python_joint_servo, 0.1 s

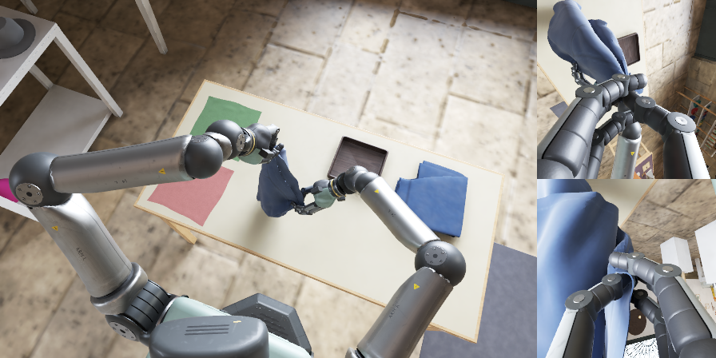R joints 102 22 -126 81 -25 52 -40, 536 11 312, -37 62 -70, -86 -51 0, 0, tips 0 -3 144, 23 -8 141, 0 14 150, -23 -4 143. L joints 153 33 -115 111 -64 25 -25, 547 106 657, 50 -18 -85, 81 -24 53, 0, tips 0 5 141, 23 12 141, 0 -8 150, -23 12 141. Torso joints 942. Base. Camera 174 -69 1443, 34 17 -93, 38 -93 -3
right.servo_j([1.773, 0.380, -2.200, 1.420, -0.440, 0.901, -0.696])
right.gripper.move(0.000)
right.move_thumb(0.000, -0.003, 0.144)
right.move_index(0.023, -0.008, 0.141)
right.move_middle(0.000, 0.014, 0.150)
right.move_ring(-0.023, -0.004, 0.143)
left.servo_j([2.671, 0.578, -1.999, 1.935, -1.113, 0.438, -0.428])
left.gripper.move(0.000)
left.move_thumb(0.000, 0.005, 0.141)
left.move_index(0.023, 0.012, 0.141)
left.move_middle(0.000, -0.008, 0.150)
left.move_ring(-0.023, 0.012, 0.141)
torso.move(0.942)
base.move(0.000, 0.000, 0.000)

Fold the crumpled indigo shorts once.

right.servo_j([1.779, 0.387, -2.197, 1.438, -0.441, 0.891, -0.693])
right.move_thumb(0.000, 0.020, 0.130)
right.move_index(0.023, -0.009, 0.141)
right.move_middle(0.000, -0.009, 0.140)
right.move_ring(-0.023, -0.009, 0.141)
left.servo_j([2.679, 0.582, -1.995, 1.944, -1.117, 0.440, -0.423])
left.move_thumb(0.000, -0.006, 0.134)
left.move_middle(0.000, 0.013, 0.139)
left.move_ring(-0.023, 0.011, 0.141)
